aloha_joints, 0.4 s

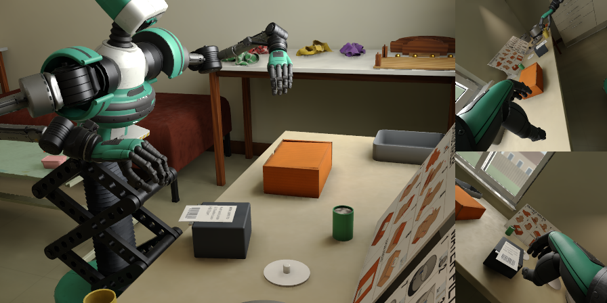R joints 117 127 -103 128 114 -25 -34, 449 -431 898, 52 14 -84, 81 22 54, 30, tips 15 24 124, 21 69 125, 4 69 125, -13 70 122, -28 72 109. L joints 31 76 1 109 118 -76 -47, 473 291 921, 7 -20 -98, -36 91 -21, 84, tips 15 3 125, 21 -96 126, 4 -96 125, -13 -96 122, -28 -97 106. Torso joints 138. Base. Camera 1001 -1266 1311, -39 86 -34, 92 40 -6
[0.545, 1.320, 0.014, 1.898, 2.064, -1.335, -0.818, 0.87, 0.015, 0.003, 0.125, 0.021, -0.096, 0.126, 0.004, -0.096, 0.125, -0.013, -0.096, 0.122, -0.028, -0.097, 0.106, 2.036, 2.218, -1.799, 2.225, 1.982, -0.436, -0.590, 0.31, 0.015, 0.024, 0.124, 0.021, 0.069, 0.125, 0.004, 0.069, 0.125, -0.013, 0.070, 0.122, -0.028, 0.072, 0.109, 0.138, 0.000, 0.000, 0.000]

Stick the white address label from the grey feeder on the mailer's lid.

[0.545, 1.319, 0.014, 1.898, 2.064, -1.335, -0.818, 0.88, 0.015, 0.003, 0.125, 0.021, -0.096, 0.126, 0.004, -0.097, 0.125, -0.013, -0.097, 0.122, -0.028, -0.097, 0.106, 2.406, 2.422, -2.219, 2.199, 2.177, -0.401, -1.100, 0.31, 0.015, 0.024, 0.124, 0.021, 0.069, 0.125, 0.004, 0.070, 0.125, -0.013, 0.071, 0.122, -0.028, 0.072, 0.109, 0.138, 0.000, 0.000, 0.000]
